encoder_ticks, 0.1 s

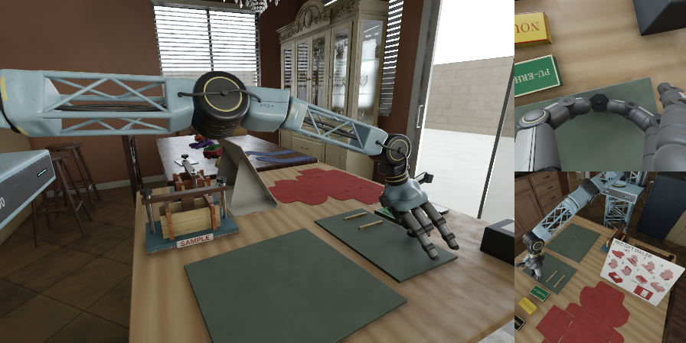R joints -1 87 -30 27 28 47 95, 1099 -124 31, 36 -14 -92, -27 -96 5, 24, tips 0 -26 158, 30 104 172, 0 21 160, -30 108 170. Torso joints 529. Base. Camera 411 -574 439, 37 88 -29, 92 -40 -4
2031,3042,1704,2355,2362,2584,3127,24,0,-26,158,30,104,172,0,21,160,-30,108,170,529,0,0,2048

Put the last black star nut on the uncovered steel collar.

2028,3030,1706,2371,2362,2582,3122,9,0,-24,157,30,107,170,0,17,158,-30,107,170,529,0,0,2048
